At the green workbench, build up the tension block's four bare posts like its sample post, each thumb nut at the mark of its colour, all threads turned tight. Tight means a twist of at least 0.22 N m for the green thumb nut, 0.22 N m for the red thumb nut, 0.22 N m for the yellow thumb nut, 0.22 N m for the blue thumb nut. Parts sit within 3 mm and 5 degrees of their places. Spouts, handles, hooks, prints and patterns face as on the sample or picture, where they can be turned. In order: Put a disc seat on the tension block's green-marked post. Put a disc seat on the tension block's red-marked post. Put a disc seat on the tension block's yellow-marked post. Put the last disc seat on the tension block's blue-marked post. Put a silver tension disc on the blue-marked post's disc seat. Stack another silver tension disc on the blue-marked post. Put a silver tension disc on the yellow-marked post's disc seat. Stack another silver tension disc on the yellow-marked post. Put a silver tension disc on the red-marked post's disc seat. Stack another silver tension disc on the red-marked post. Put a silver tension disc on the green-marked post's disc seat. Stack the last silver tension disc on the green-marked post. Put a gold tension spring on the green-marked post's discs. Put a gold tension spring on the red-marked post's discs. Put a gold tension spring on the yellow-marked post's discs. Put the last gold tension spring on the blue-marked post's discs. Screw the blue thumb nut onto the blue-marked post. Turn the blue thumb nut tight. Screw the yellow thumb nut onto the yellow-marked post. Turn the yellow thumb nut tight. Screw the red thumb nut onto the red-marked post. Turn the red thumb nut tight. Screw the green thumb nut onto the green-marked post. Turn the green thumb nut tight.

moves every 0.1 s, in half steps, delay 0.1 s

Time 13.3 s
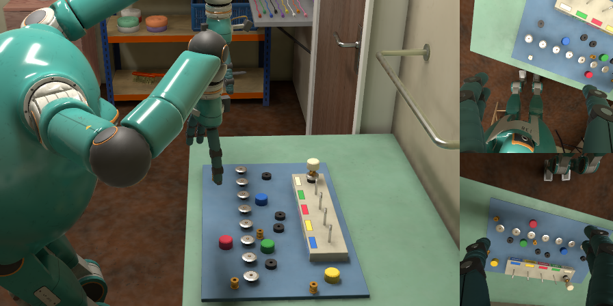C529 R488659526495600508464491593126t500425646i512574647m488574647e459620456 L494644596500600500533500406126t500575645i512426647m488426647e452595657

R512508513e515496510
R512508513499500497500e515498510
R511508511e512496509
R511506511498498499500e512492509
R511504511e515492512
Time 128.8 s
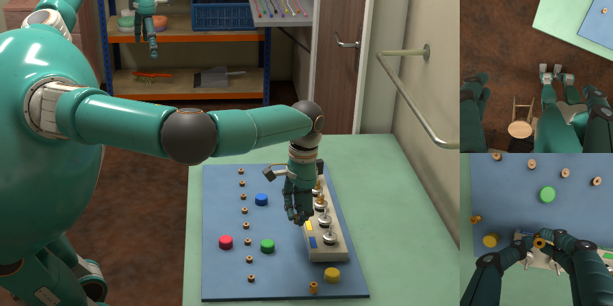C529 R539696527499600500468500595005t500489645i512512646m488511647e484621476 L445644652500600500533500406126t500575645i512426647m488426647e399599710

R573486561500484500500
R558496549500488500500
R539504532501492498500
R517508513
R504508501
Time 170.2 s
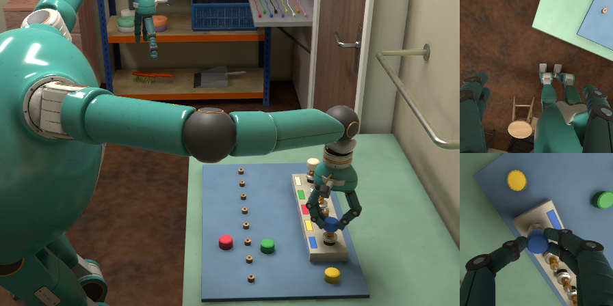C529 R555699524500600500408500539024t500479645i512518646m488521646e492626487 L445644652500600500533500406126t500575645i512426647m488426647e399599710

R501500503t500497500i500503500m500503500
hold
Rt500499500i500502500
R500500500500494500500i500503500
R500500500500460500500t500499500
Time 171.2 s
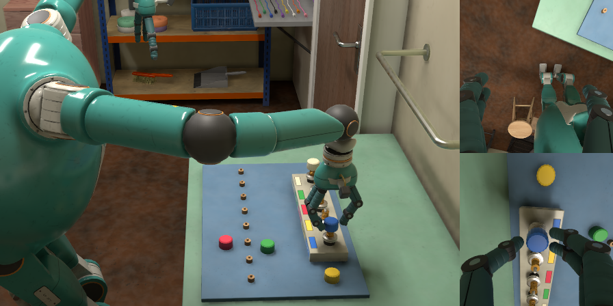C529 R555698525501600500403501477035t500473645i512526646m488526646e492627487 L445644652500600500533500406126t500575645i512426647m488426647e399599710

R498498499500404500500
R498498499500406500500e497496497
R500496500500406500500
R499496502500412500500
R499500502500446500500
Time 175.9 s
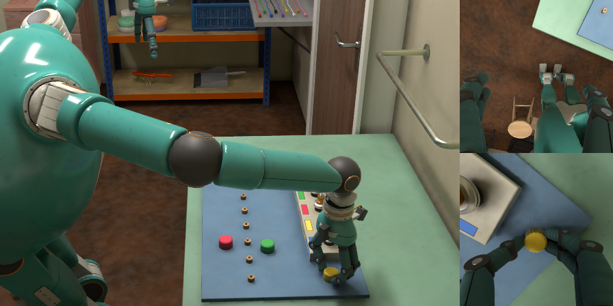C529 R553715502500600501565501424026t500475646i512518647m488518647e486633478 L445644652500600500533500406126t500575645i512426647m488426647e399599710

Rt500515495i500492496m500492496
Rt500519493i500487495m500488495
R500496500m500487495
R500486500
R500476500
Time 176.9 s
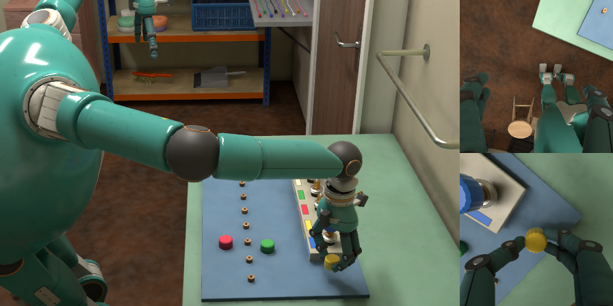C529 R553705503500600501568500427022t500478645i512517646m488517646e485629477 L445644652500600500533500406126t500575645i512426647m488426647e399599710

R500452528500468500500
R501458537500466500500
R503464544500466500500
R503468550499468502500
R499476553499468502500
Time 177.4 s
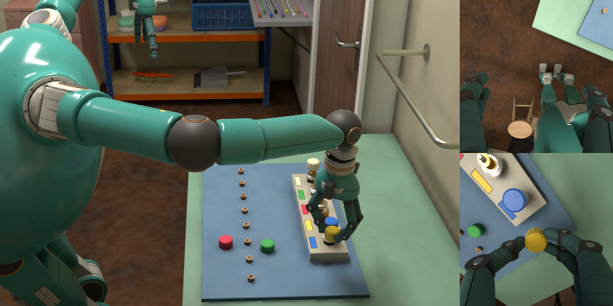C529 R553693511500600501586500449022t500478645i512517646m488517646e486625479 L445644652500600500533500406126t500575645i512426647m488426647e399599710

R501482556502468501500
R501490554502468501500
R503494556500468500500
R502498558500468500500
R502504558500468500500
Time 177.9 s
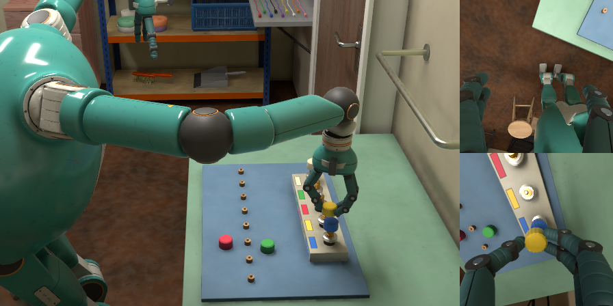C529 R553689526499600501597501477022t500478645i512517646m488517646e491625486 L445644652500600500533500406126t500575645i512426647m488426647e399599710

R502508552500468500500
R502514548500466500500
R501518537501470498500e511504521
R501520522501478498500
R500518511500486500500
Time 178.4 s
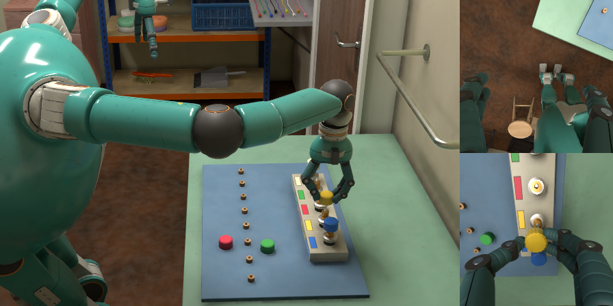C529 R553691540499600500600501508022t500478645i512517646m488517646e495628494 L445644652500600500533500406126t500575645i512426647m488426647e399599710

R500516504
R500510500
hold
hold
hold
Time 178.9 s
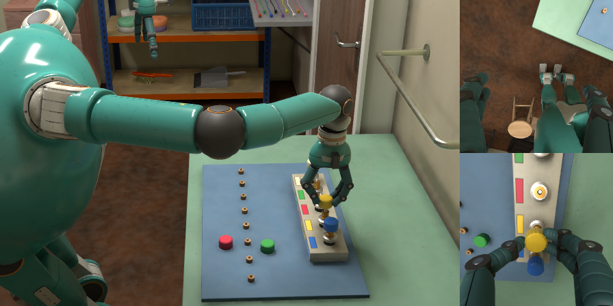C529 R553695541499600500599500514022t500478645i512517646m488517646e496629494 L445644652500600500533500406126t500575645i512426647m488426647e399599710

R503502499
R504502500
R503504499
R502508501
R500512500
R500512500
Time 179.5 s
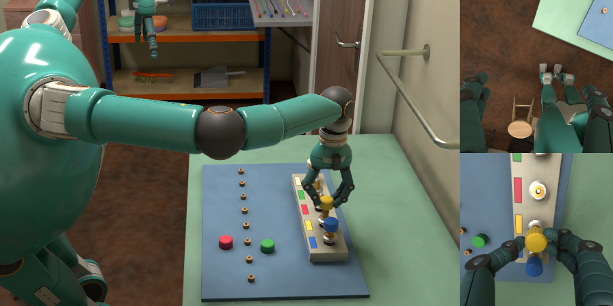C529 R554696541499600500599500514022t500478645i512517646m488517646e496629495 L445644652500600500533500406126t500575645i512426647m488426647e399599710

R500510500
R500510500500508500500
R500506500500546500500
R501502498500588500500
R499502497500606500500
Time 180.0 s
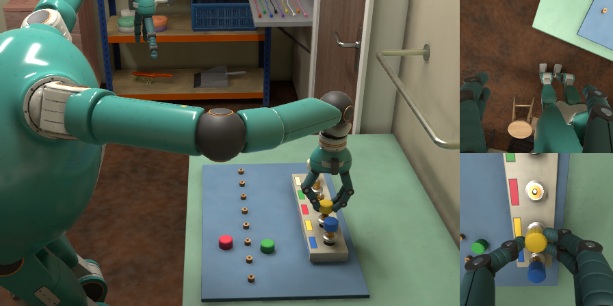C529 R554698541499600500600501499022t500478645i512517646m488517646e496630495 L444644652500600500533500406126t500575645i512426647m488426647e399599710

R499502497500610500500
R499502497500610500500
R499502497500610500500e500492500
R499502497500612500500
R500502500500610500500
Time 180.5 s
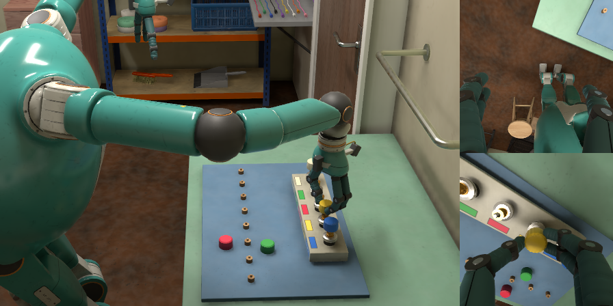C529 R554698541500600501552501414022t500478645i512517646m488517646e496630494 L445644652500600500533500406126t500575645i512426647m488426647e399599710

R500502500500612500500
R500502500500612500500
R500502500500610500500
R500502500500610500500
R500502500500610500500e500492500
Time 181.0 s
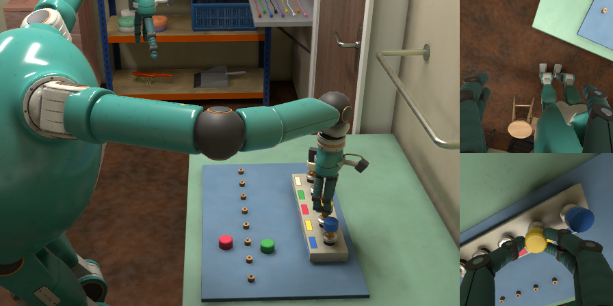C529 R554698541501600501452501412022t500478645i512517646m488517646e496629494 L444644652500600500533500406126t500575645i512426647m488426647e399599710

R500502500500610500500
R500502500500610500500
R500502500500610500500
R500502500500610500500
R500502500500610500500
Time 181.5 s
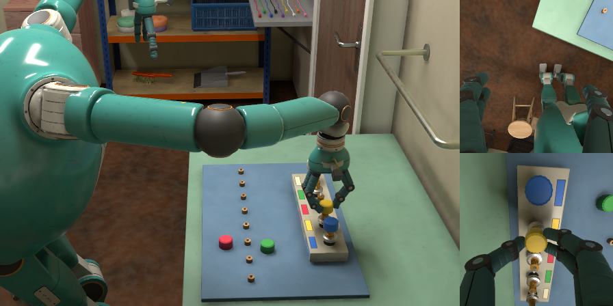C529 R554698541501600500400501496022t500478645i512517646m488517646e496628495 L444644652500600500533500406126t500575645i512426647m488426647e399599710

R502502501500612500500e500492504
R502502501500612500500
R502502501500610500500
R503502499500610500500
R503502499500610500500
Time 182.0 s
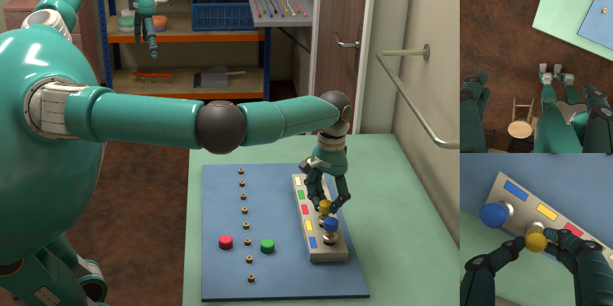C529 R554698541500600499446501584022t500478645i512517646m488517646e496627496 L444644652500600500533500406126t500575645i512426647m488426647e399599710

R503502499500610500500
R503502499501612498500
R501502498501604498500e500494500
R501502498500564500500
R503502499500524500500
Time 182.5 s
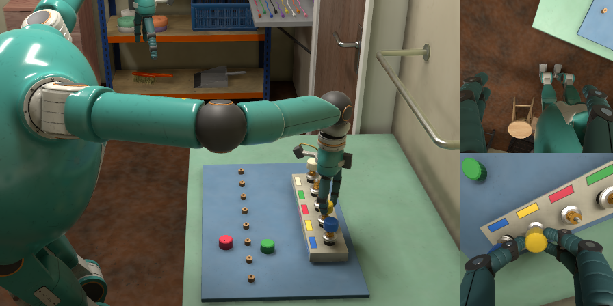C529 R554698541500600500543500590022t500478645i512517646m488517646e496626496 L444644652500600500533500406126t500575645i512426647m488426647e399599710

R501502498500504500500
hold
Rt500513496i500490497m500490497
Rt500504499i500497499m500497499
Rt500499500i500501500m500501500
Rt500498500i500502500m500502500
Rt500497500i500503500m500503500
Rt500496500i500504500m500504500
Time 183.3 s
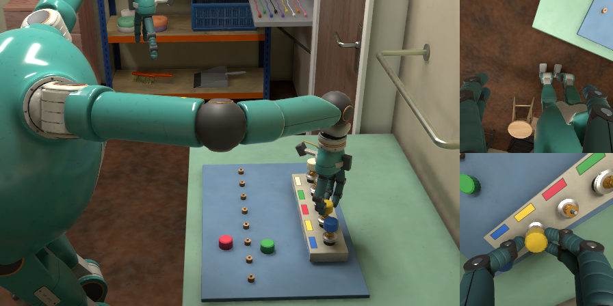C529 R554699541500600500553500585026t500476645i512519646m488519646e496626496 L444644652500600500533500406126t500575645i512426647m488426647e399599710

Rt500496500i500507500m500507500
Rt500499500
Ri500503500
Rm500501500
R501500503500492500500
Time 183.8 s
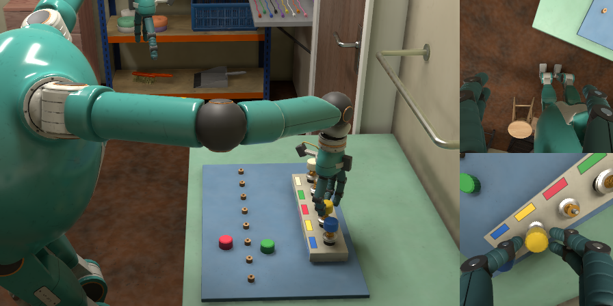C529 R554699541500600500552500585036t500473645i512526646m488526647e496626496 L445644652500600500533500406126t500575645i512426647m488426647e399599710

R501500503500454500500
R500500500500414500500
R501500498500396500500
R501500498500392500500
R502500501500390500500
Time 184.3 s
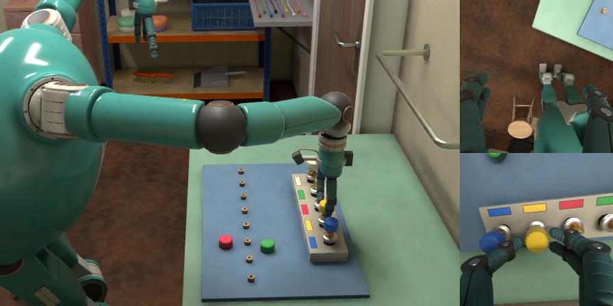C529 R554699541500600500491500600036t500473645i512526646m488526647e496627496 L445644652500600500533500406126t500575645i512426647m488426647e399599710

R502500501500390500500e500498500
R502500501500392500500
R500500500500390500500
R499500502500392500500
R499500502500392500500
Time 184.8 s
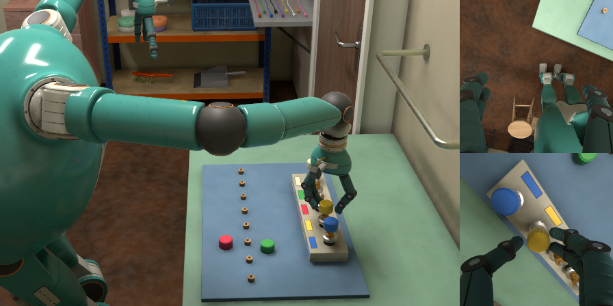C529 R555699541500600500410500544036t500473645i512526646m488526647e496628496 L445644652500600500533500406126t500575645i512426647m488426647e399599710

R499500502500390500500
R500500500500390500500
R500500500500390500500
R500500500500390500500e498498499
R499500502500390500500
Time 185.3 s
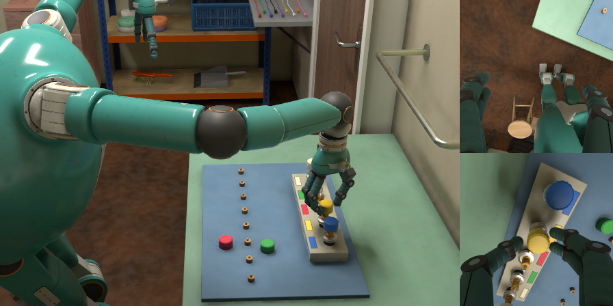C529 R554699541500600501416501446036t500473645i512526646m488526647e496629495 L445644652500600500533500406126t500575645i512426647m488426647e399599710

R499498502500392500500
R498502499500392500500
R498500499500390500500
R498500499500390500500
R498500499500390500500
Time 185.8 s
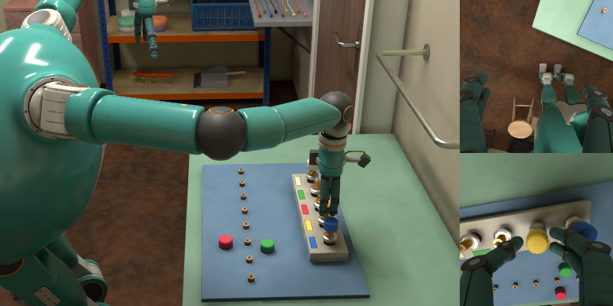C529 R554698541500600501503501400036t500473645i512526646m488526647e496630495 L445644652500600500533500406126t500575645i512426647m488426647e399599710

R498500499500392500500
R498500499500392500500e497498497
R499500497500392500500
R499498497500390500500
R499500497500390500500
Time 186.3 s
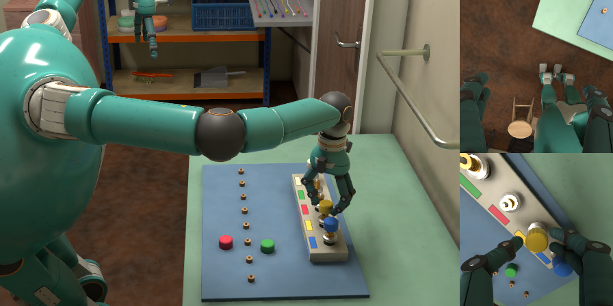C529 R554698541500600500587500450036t500473645i512526646m488526647e496630495 L445644652500600500533500406126t500575645i512426647m488426647e399599710

R501500498500392500500
R501500498500392500500t500504499i500497499m500497499
R500500500500400500500t500503500i500497500m500497500
R500500500500438500500t500504500i500496500m500495500
R500500500500490500500t500504501i500496501
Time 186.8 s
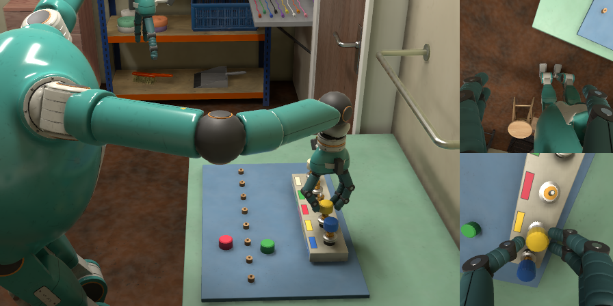C529 R554698541500600500591500542031t500476645i512524646m488524646e496631494 L445644652500600500533500406126t500575645i512426647m488426647e399599710

R500500500500546500500t500504500i500496500m500496500e501492503
R499500502500588500500t500505500i500495500m500496500
R500500500500606500500t500503499i500498499m500498499
R499502502502608501500t500510497i500494498m500494498
R502500501502610501500t500516494i500489496m500490496
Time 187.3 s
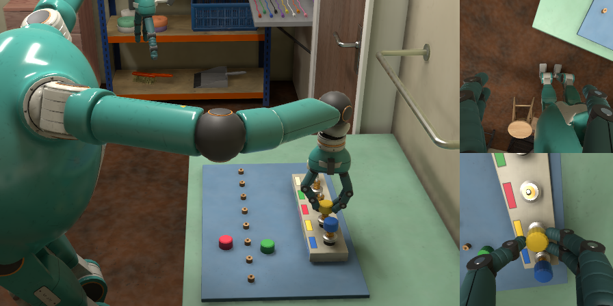C529 R554698541500600500598500482025t500478646i512521647m488520646e496630495 L445644652500600500533500406126t500575645i512426647m488426647e399599710

R502500501500610500500t500515494m500490497
R502500501500608500500t500513495i500491497m500492498
R502500501500610500500t500514494i500490497m500491497e501492503
R502500501500610500500t500516494i500489497m500489497
R503500499500608500500t500516493i500488496m500489496
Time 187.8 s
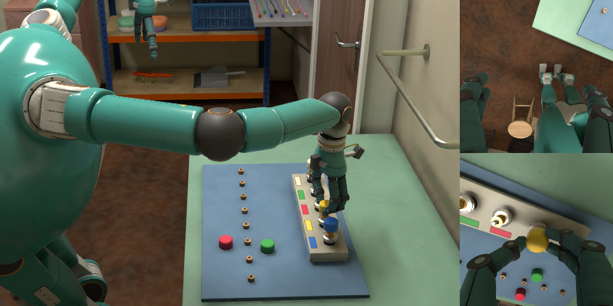C529 R554698541500600501535501406023t500480645i512520646m488519646e496630495 L444644652500600500533500406126t500575645i512426647m488426647e399599710

R503500499500608500500
R503500499500610500500t500515494i500489497m500490497
R503500499500610500500t500516493i500488496m500489496
R503500497500610500500
R503500497500608500500e501490503
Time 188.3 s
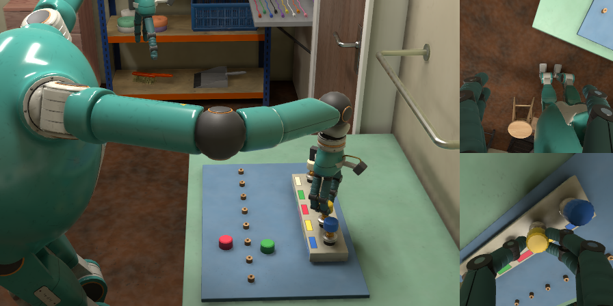C529 R554699541501600501438501421023t500480645i512520646m488519646e496629495 L445644652500600500533500406126t500575645i512426647m488426647e399599710

R503498497500608500500t500516494
R501498496500610500500
R501500496500610500500
R501500496500610500500
R499498497500610500500
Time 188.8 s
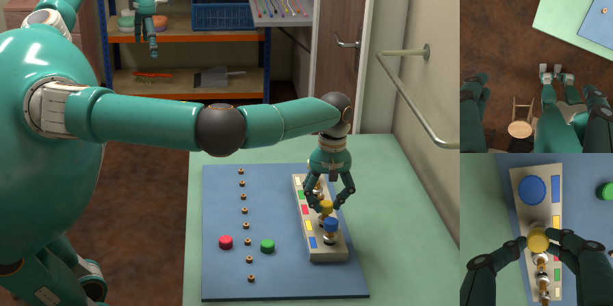C529 R554699541501600500401501512023t500480645i512520646m488520646e496628495 L445644652500600500533500406126t500575645i512426647m488426647e399599710

R499500497500608500500
R499500497500608500500
R499498497500608500500e501490503
R499500497500608500500
R498500499500610500500
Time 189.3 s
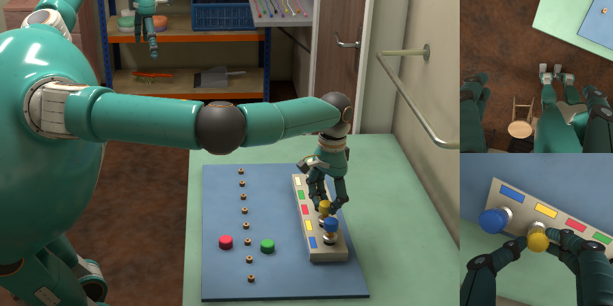C529 R554699541500600500458500591023t500480645i512520646m488520646e496627495 L445644652500600500533500406126t500575645i512426647m488426647e399599710

R498498499500610500500t500512495i500491497m500491497
R498500499500608500500t500504499i500497499m500497499
R498500499500602500500t500499500i500501500m500501500
R500500500500564500500t500498500i500502500m500502500
R500500500500524500500t500497500i500503500m500503500
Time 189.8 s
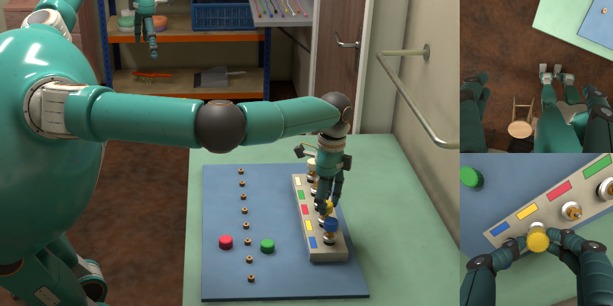C529 R554699540500600500550500586026t500479645i512522646m488521646e496626495 L445644652500600500533500406126t500575645i512426647m488426647e399599710

Rt500497500i500503500m500503500
Rt500497500i500503500m500503500
R500500500500492500500m500501500
R500500500500454500500t500498500m500501500
R500500500500412500500m500501500
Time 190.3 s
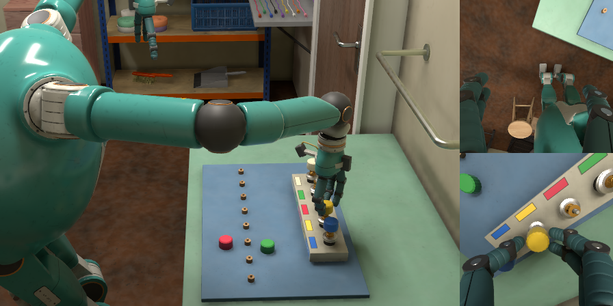C529 R554699540500600500549500587033t500475645i512525646m488524646e496626495 L445644652500600500533500406126t500575645i512426647m488426647e399599710

R502500501500394500500e501498503
R502500501500392500500t500499500
R501498503500390500500
R500502500499390502500
R502500501500392500500
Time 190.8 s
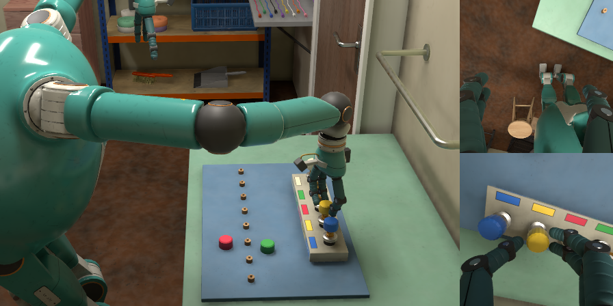C529 R554699541500600500453500588035t500473645i512525646m488525646e496627495 L445644652500600500533500406126t500575645i512426647m488426647e399599710

R502500501500392500500
R499498502500390500500
R499500502500390500500
R500500500500392500500
R500500500500390500500
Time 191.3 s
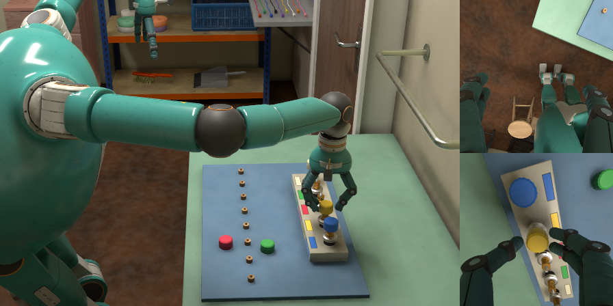C529 R554699541500600500400500506035t500473645i512525646m488525646e496628495 L445644652500600500533500406126t500575645i512426647m488426647e399599710

R499500502500390500500e500496500
R499500502501390498500
R499498502501390498500
R499498502500390500500
R497500501500390500500
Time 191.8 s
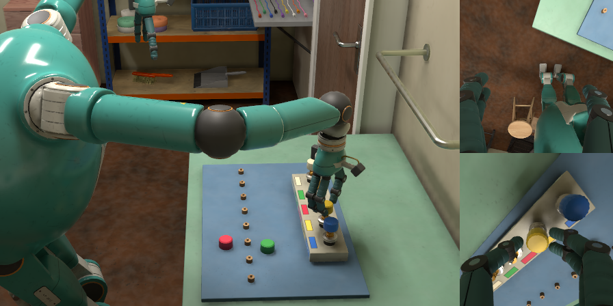C529 R554698541501600501444501417035t500473645i512525646m488525646e496629495 L445644652500600500533500406126t500575645i512426647m488426647e399599710

R498500499500392500500
R498500499500392500500
R500502500500390500500
R500500500500390500500
R498500499500390500500e501494503
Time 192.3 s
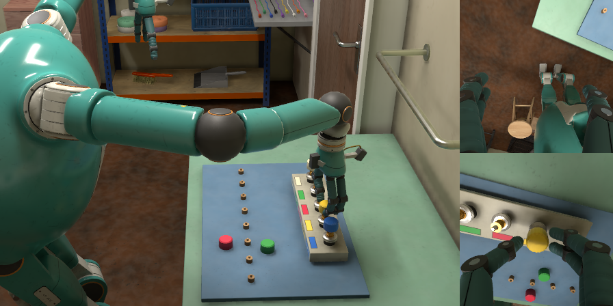C529 R554698541500600501542501409035t500473645i512525646m488525646e496630495 L445644652500600500533500406126t500575645i512426647m488426647e399599710

R498500499500392500500
R501498498500392500500
R499502497500390500500
R501500498500390500500m500501500
R501500498500390500500t500504499i500497500m500498500
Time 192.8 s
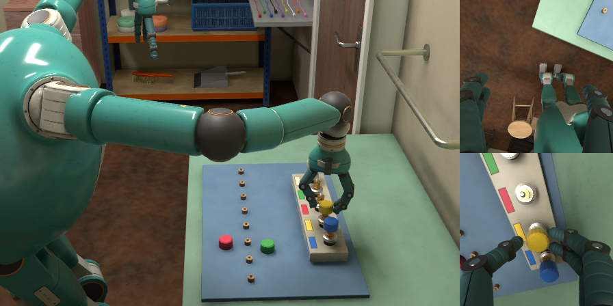C529 R553698541499600501599501488035t500473645i512525646m488525646e496630495 L445644652500600500533500406126t500575645i512426647m488426647e399599710

R500500500500398500500t500503500
R500500500500440500500t500504500i500495500m500496500
R500500500500490500500t500504500i500495500m500496500
R500500500500546500500t500504500m500496500
R500500500500588500500t500501500i500501500m500496500
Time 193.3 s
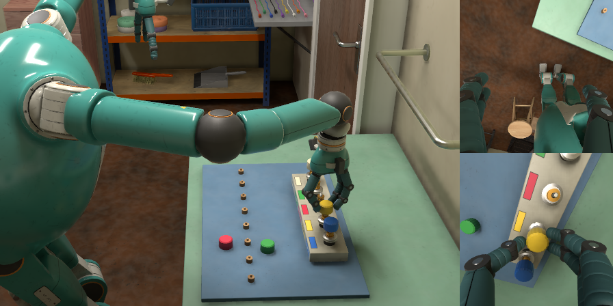C529 R554698541499600500592500538027t500478645i512521647m488522646e496631495 L445644652500600500533500406126t500575645i512426647m488426647e399599710

R500500500500606500500t500502500i500498500m500499500
R499500502500608500500t500509497i500492498m500494498e500492500
R499500502500610500500t500512496i500489497m500492498
R502500501500608500500
R502500501500608500500t500511496m500491497
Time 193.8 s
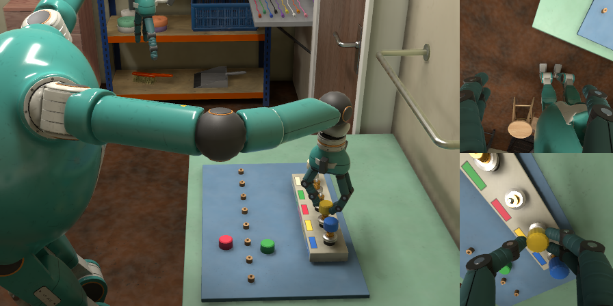C529 R554698541500600501583501444024t500479645i512520647m488521646e496630495 L445644652500600500533500406126t500575645i512426647m488426647e399599710

R502500501500610500500i500490497
R502500501500610500500
R502500501500608500500t500513495i500489496m500491497
R502500501500608500500t500515495i500488496m500490497e499492502
R502500501500608500500t500512496i500491497m500492498
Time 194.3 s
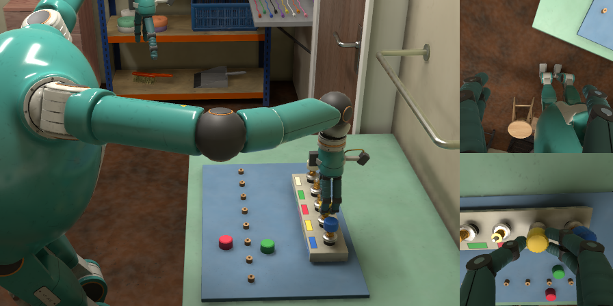C529 R554699541500600501495501400023t500479645i512519646m488520646e496630495 L445644652500600500533500406126t500575645i512426647m488426647e399599710

R500500500500608500500t500513495i500489496m500491497
R500500500500610500500t500511496i500490497m500492497
R501500498500610500500
R501500498500610500500m500492498
R500500500500610500500t500512496m500491498
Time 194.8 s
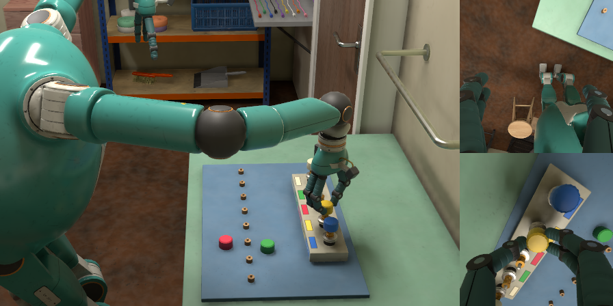C529 R554699541501600501412501452023t500479645i512520646m488520646e496629495 L445644652500600500533500406126t500575645i512426647m488426647e399599710

R500500500500608500500t500511496m500492498e501490503
R500500500500608500500t500513495i500489496m500490497
R500500500500610500500t500511496i500490497m500492497
R500500500500610500500t500512496m500491497
R500500500500608500500t500511496m500492497
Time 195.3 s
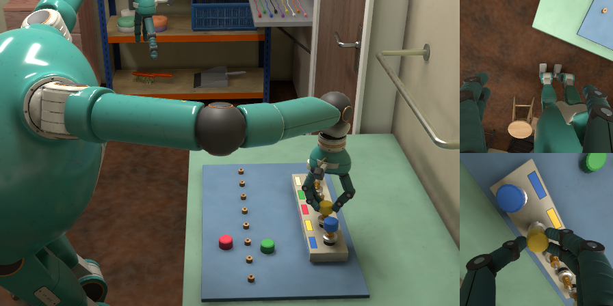C529 R554699541501600500414501550023t500479645i512520646m488520646e496628495 L445644652500600500533500406126t500575645i512426647m488426647e399599710

R498500499500608500500m500492498
R498500499500610500500
R500500500500610500500t500512496
R500500500500610500500t500509497i500493498m500494498e499490502
R500500500500608500500t500503499i500498499m500498499
